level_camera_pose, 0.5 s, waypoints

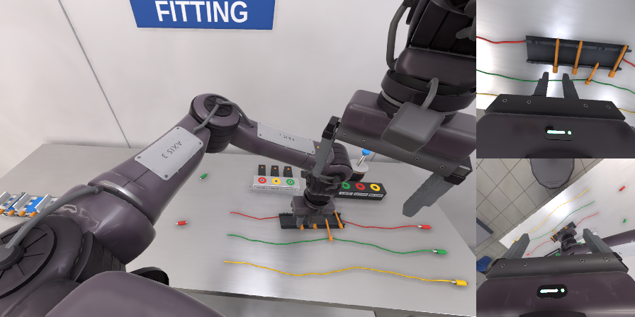R 174 227 183, 0 100 0, -82 0 57, 110. L 215 612 337, 0 100 0, 100 0 1, 27. Base. Camera 670, 0 69 72, 100 0 0
R543557296500600500418500557110 L554653334500600500600500501027 B500500500

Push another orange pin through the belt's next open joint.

L553654334
